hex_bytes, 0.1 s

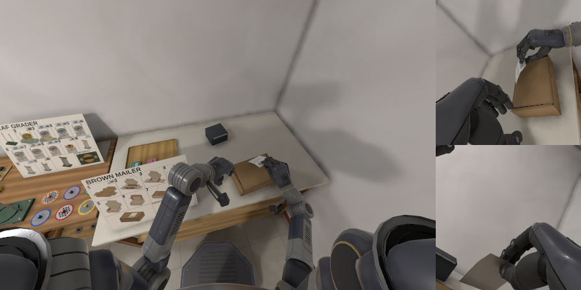R 225 591 378, -33 42 84, -16 -91 39, 0, tips 15 40 123, 23 50 125, 6 52 124, -11 43 56, -22 42 51. L 26 527 266, 11 99 11, -66 15 -73, 36, tips 15 -21 124, 21 -72 125, 4 -72 125, -13 -73 121, -28 -75 109. Base. Camera 761, 0 77 64, 100 0 0

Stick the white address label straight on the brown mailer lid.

8007D782D7FB7E584EFFF8008008008008008008008008008008008008008008007D77178B87E67F47C3A0B800800800800800800800800800800800800800800800800800800
